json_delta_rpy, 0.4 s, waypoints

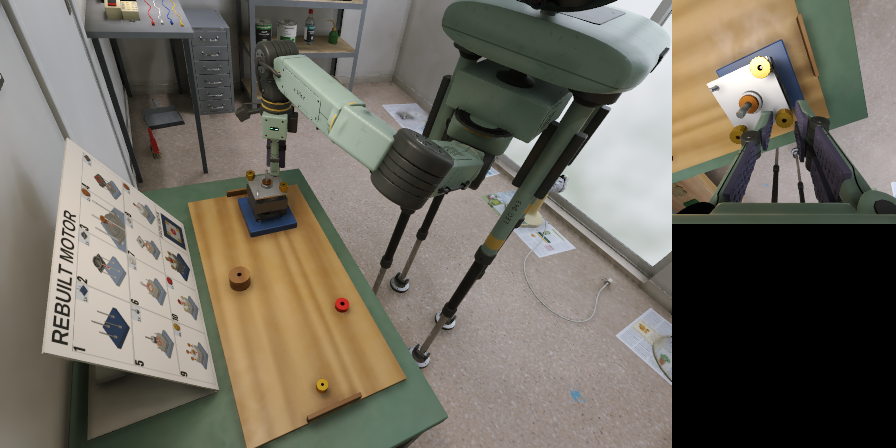R 522 -334 144, 0 0 -100, -70 -71 0, 26. Base. Camera 975 207 646, -58 -42 -69, -68 72 14

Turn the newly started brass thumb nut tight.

{"arm": {"position": {"x": -0.5, "y": -0.4, "z": -0.3}, "rotation": {"roll": 0.0, "pitch": 0.0, "yaw": -23.5}, "grip": 0.10}, "base": {"forward": -0.2, "left": -0.1, "turn_left": 0.0}}
